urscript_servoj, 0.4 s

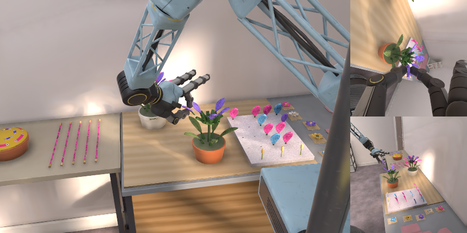R joints -66 43 -17 106 -51 57 140, 605 357 277, 55 -59 -59, 37 -46 81, 4, tips 0 -16 176, 30 118 163, 0 11 178, -30 120 161. Torso joints 597. Camera -433 467 864, 86 -6 -51, -9 -100 -3
servoj([-1.1495, 0.7434, -0.2998, 1.8419, -0.8985, 0.9986, 2.4441])
rq_move(249)
set_thumb([0.000, -0.016, 0.176])
set_index([0.030, 0.118, 0.163])
set_middle([0.000, 0.011, 0.178])
set_ring([-0.030, 0.120, 0.161])
set_torso([0.597])

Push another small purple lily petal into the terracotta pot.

servoj([-1.0232, 0.7401, -0.2788, 1.8054, -0.7923, 0.9309, 2.3840])
rq_move(253)
set_thumb([0.000, -0.015, 0.176])
set_index([0.030, 0.122, 0.159])
set_middle([0.000, 0.010, 0.177])
set_ring([-0.030, 0.120, 0.160])
